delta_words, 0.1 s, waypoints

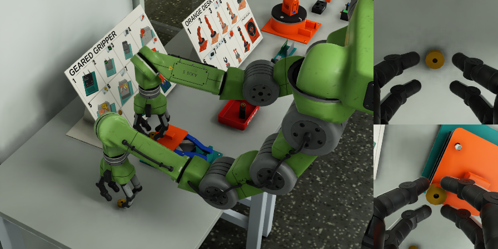R -106 1182 1274, 1 100 0, 100 -1 -8, 11, tips 18 -14 146, 18 13 146, -18 13 146, -18 -13 146. L -188 1235 1070, 0 100 0, 87 0 -50, 34, tips 18 25 146, 18 -25 146, -18 -25 147, -18 25 146. Base. Camera 2130, 0 67 74, 100 0 0

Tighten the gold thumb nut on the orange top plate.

R right 0 ccw 17 close 1t500500500i500501500m500501500r500499500 L right 0 close 1t500500500i500500500m500500500r500500500 B501500501
